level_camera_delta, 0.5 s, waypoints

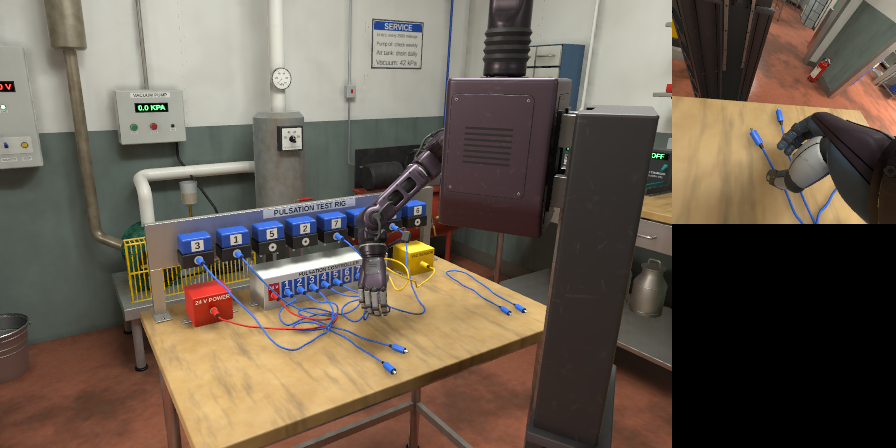R 112 503 1027, 18 97 15, -18 18 -97, 28, tips 12 19 104, 18 59 105, 3 60 105, -11 60 102, -23 62 91. Base. Camera 1414, 0 28 96, 100 0 0

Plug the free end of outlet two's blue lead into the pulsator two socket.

R528517424483571513499t500500500i500500500m500500500r501500500l500500500
